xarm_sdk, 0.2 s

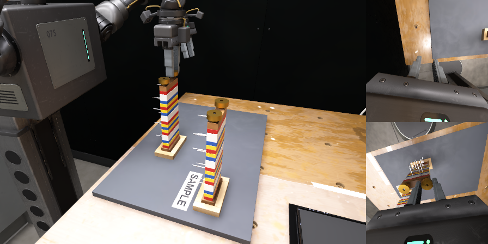R 448 -12 254, 0 0 -100, 16 99 0, 28. L 425 348 219, 27 -13 -95, -44 -90 0, 29. Base. Camera 612 -628 436, -19 86 -48, 98 21 -1
right.set_servo_cartesian([448.5, -11.6, 253.8, 179.9, -0.3, 170.6])
right.set_gripper_position(217)
left.set_servo_cartesian([424.7, 347.9, 219.1, -179.8, -17.3, -26.0])
left.set_gripper_position(223)
base.move(0.0, 0.0, 0.0)

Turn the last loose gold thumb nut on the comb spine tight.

right.set_servo_cartesian([448.6, -11.4, 253.7, 179.9, -0.3, 145.1])
right.set_gripper_position(130)
left.set_servo_cartesian([424.9, 347.8, 219.0, -179.9, -17.3, -26.0])
base.move(0.1, 0.0, 0.0)
